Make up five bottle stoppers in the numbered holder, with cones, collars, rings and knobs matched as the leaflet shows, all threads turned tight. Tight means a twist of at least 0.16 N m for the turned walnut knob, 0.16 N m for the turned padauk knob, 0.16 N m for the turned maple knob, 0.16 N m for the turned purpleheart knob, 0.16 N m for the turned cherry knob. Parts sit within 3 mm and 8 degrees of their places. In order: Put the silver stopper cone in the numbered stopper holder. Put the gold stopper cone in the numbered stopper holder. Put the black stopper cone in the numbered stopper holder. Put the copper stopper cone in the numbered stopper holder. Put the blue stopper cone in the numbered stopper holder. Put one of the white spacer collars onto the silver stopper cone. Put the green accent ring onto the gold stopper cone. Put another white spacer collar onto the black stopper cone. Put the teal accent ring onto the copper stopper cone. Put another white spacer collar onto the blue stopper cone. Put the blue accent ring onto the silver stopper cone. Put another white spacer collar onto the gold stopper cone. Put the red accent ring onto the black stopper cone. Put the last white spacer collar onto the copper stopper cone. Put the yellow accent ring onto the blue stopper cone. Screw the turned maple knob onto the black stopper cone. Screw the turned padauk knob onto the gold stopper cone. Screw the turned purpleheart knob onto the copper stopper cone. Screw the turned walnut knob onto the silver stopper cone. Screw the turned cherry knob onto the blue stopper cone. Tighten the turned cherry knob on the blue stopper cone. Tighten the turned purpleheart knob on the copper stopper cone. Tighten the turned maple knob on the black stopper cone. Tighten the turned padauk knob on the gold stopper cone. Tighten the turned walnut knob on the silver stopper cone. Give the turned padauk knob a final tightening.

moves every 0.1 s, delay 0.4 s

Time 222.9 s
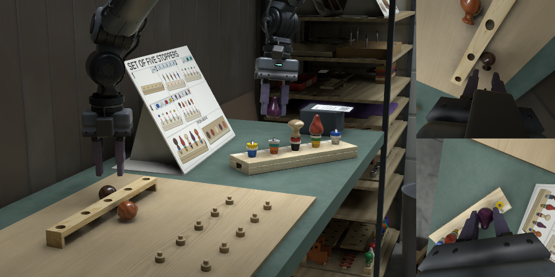C513 R537576628494599485401491486033e595460661 L448595567500600500400500501032e488482521

R501507502501497500500
hold
hold
R499507500501500499500 L500500500500500500504
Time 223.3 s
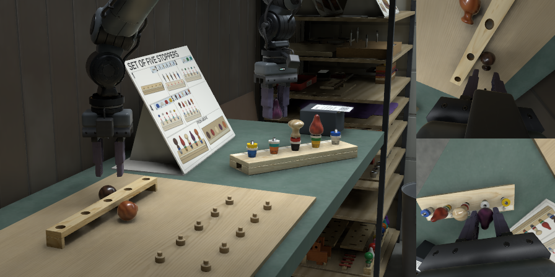C513 R538579634500600499415499447033e588456654 L447595567500600500400500501032e488482521

R499514500502500499500 L500501500499499500500
R500516499503500499500 L498506500499496500500
R500515500503500499500 L498513502500493500500
R500513499 L499517502500495500500
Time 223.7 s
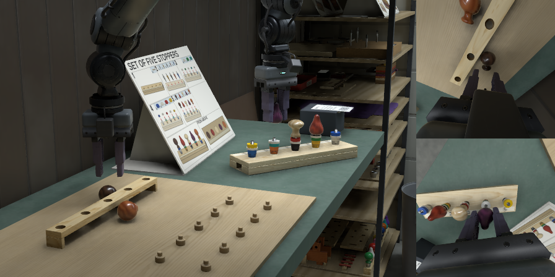C513 R539581634500600500417500445033e588457653 L448595567500600500400500501032e488482521

R500510500 L500518500500498500500
R500509501 L500517500
R500507500 L500514500
R500504500 L500508500
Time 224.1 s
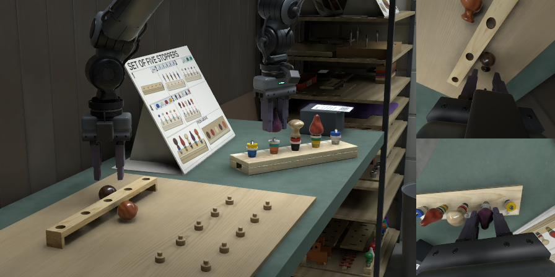C513 R538587634502600504417504445033e584462650 L447597568500600500400500495036e489485523

R500502499
hold
L500500500500500500464
hold
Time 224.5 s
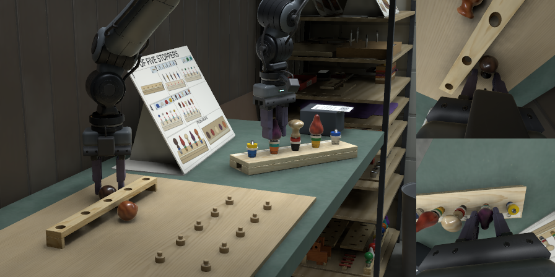C513 R538591635502600504417504445033e584465649 L447605568500600500400500494036e491490526

hold
hold
hold
hold
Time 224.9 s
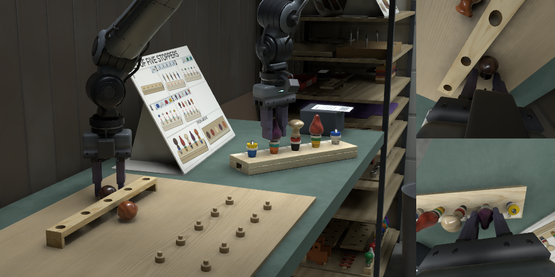C513 R538591635502600504417504445033e584465649 L447605568500600500400500494036e491491527

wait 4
L499500499
hold
L500500499
hold
hold
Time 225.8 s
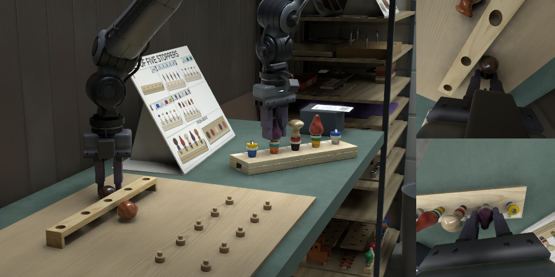C513 R538591635502600504417504445033e584465649 L447605568500600500400500494024e492491527

R500502499500522501500
R500502499500545501500
R499502499500552500500
R499502499500552500500e511524511
R499502499500553500500
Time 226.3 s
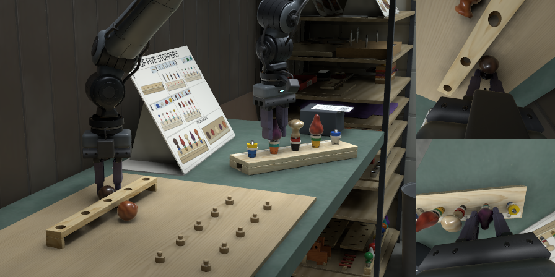C513 R538591635502600504414504448033e584465649 L447605568500600500400500494024e491491527

R499502499500553500500
R499502499500552500500
R500502500500553501500
R500502500500553501500
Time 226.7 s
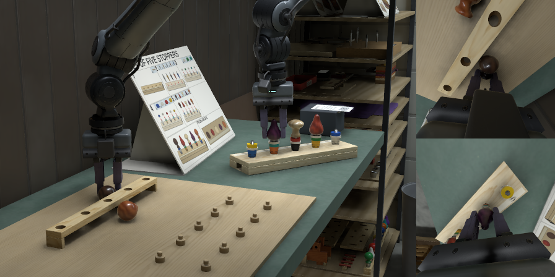C513 R538591635505600502403504524033e587473653 L447605568500600500400500494024e492491527

R500502500500553500500
R500502500500552500500
R500502500500552500500
R500502500500553500500
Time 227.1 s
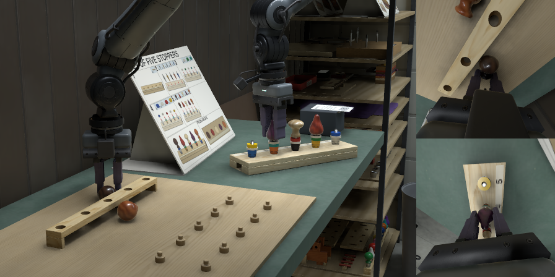C513 R538591635504600499449503586033e592480657 L447605568500600500400500494024e492491527

R500502500500553500500e510511504
R500502500499552500500
R501502500499552500500
R501502500500553500500
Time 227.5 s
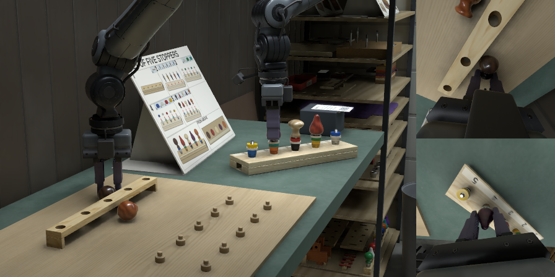C513 R538591635502600496526503597033e597487659 L447605568500600500400500494024e492491527

R501502500500553500500
R501502500500553500500
R501502499500553500500
R501502499500553500500e503508499
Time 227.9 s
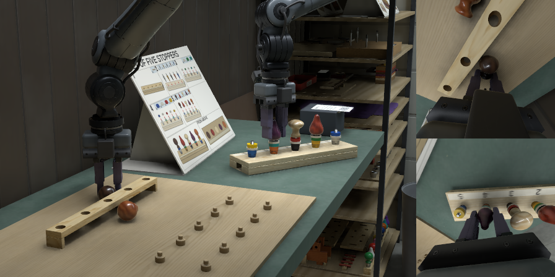C513 R538591635499600496587503549033e601493661 L447605568500600500400500494024e492491527

R501502500500552500500e499500500
R501502500500552500500e498499499
R501502499500553500500e496498498
R501502499500553500500e494496498
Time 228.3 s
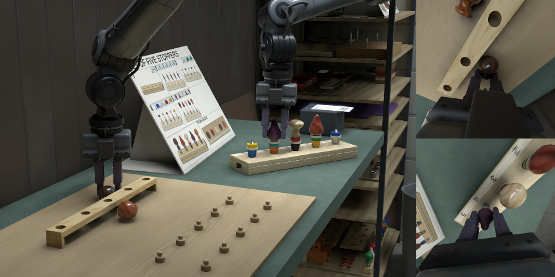C513 R538591635496600498596503471033e605499661 L447605568500600500400500494024e492491527

R501502499500552500500e494496498
R501502499500553500500e493496497
R500502499499553500500e492494497
R500502499499552500500
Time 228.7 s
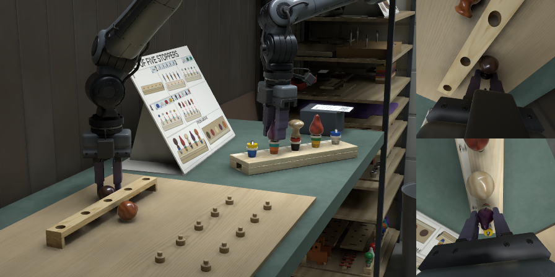C513 R538591635496600502546504412033e604498661 L447605568500600500400500494024e492491527

R500502498500552500500e498508494
R500502498500553500500
R500502498500549500500
R500502499499530500500
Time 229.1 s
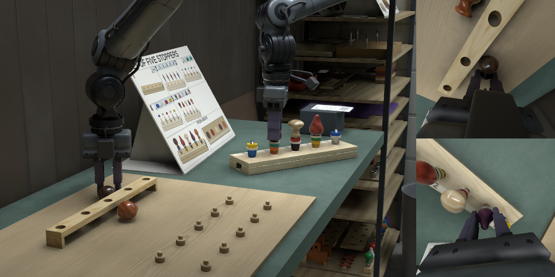C513 R538591635499600504469504405033e601496660 L447605568500600500400500494024e492491527

R500502499499511500500
hold
hold
R500501499
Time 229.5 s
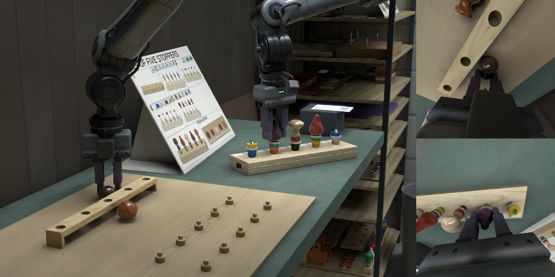C513 R538591635502600505414504449033e601500657 L447605568500600500400500494024e492491527

R500500499500500501513
hold
R500499499499500500500
hold
hold
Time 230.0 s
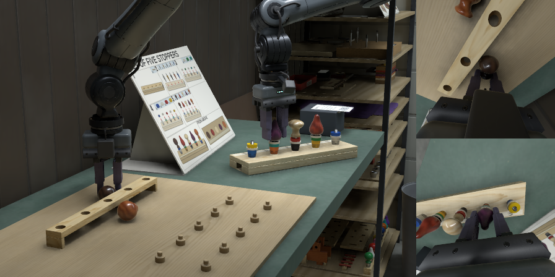C513 R538591635502600504412504453033e601501657 L447605568500600500400500494024e492491527

R500500500
hold
hold
R500491500500498500500e497488504 L500491500
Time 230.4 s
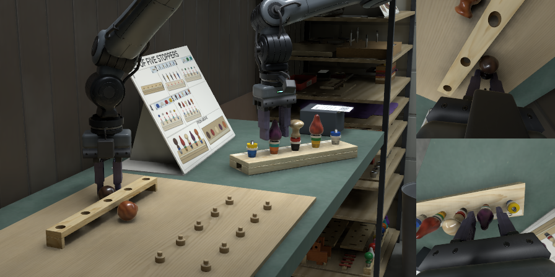C513 R538591634502600504412504453046e601501657 L447605568500600500400500494024e492491527

R499481499500496500500e495478507 L501481500
R497475496499494501500e496476508 L502469501
R499475491498491501503e498477508 L506463501500499499500
R499481490497480502500e499476508 L514466504501491498500
R498488490496469504500e504481509 L522472506503482496500
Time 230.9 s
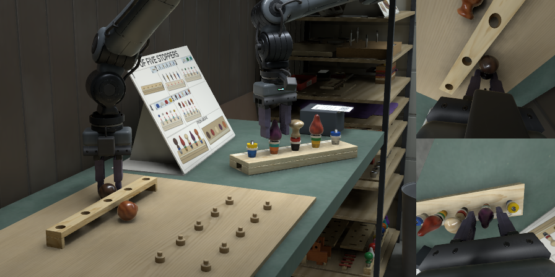C513 R538588634502600504413504451046e601499658 L447603567500600500400500494024e491490526

R498492490495465505500e506488508 L528481507505475493500
R498493489496465506500e508492508 L530488508505469491500
R497493488497465507500e507492507 L534494510504466490500
R497494487497465507500e507495506 L537496511504466489500
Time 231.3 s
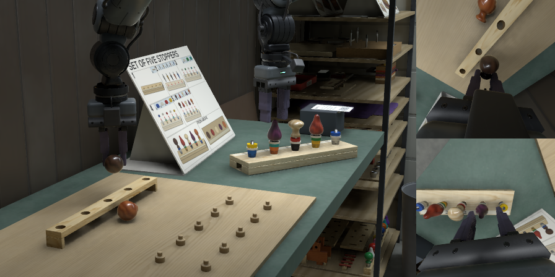C513 R537579631498600500427499432046e600488661 L451588569501600501401502484024e487479518

R497494486498464508500e509499506 L538497511503466488500
R497494486499464510500e509499506 L538498511502467487500
R497494487500465510500e508495506 L538498511501468486500
R497493487500466511500e506494505 L538497510500467486500
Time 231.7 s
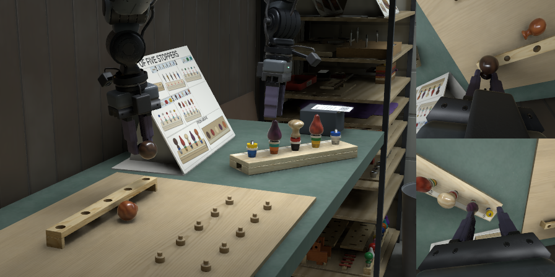C513 R536576625491599492473490404049e603483665 L466583573511599512421516441024e485478507

R496493487501466511500e506493505 L538497511499467485500
R498494487502466512500e505494504 L539497511499468483500
R497494486502466513500e505494504 L538497511498469482500
R497493487502466514500e505494504 L538497510497470482500
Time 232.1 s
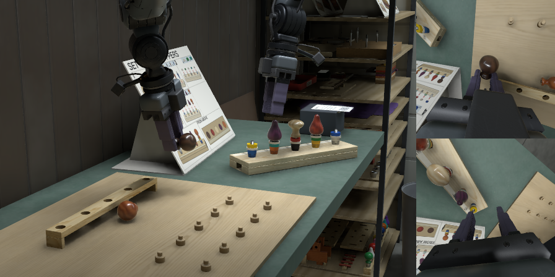C513 R535573619483597483529489405049e606482667 L483582578522595522464529411024e486483499

R497493487503467514500e505493504 L539497511496470481500
R498493487504468515500 L538497510495471480500
R497493487505467516500 L534497509495474481500
R497494487506468517500 L531497509495477483500
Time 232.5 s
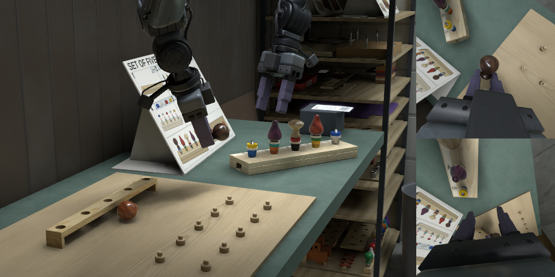C513 R533570613475594475574502433049e608479669 L500580582532589533518529406024e488489492

R497493486506469517500 L523497507496483487500
R497493487506469518500e502492502 L516498504497489491500
R497493487507469519500e501493501 L507499502499494495500
R497493487508470519500 L502500501
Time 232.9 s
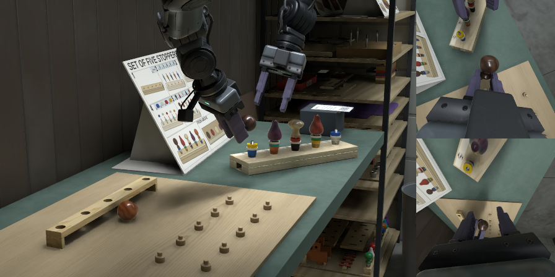C513 R532567607469589467594525478049e610477670 L516579587540581542561510421024e491495488

R497493488508473518500
R498494489507477516500
R498495492505482513500
R499497495504488509500
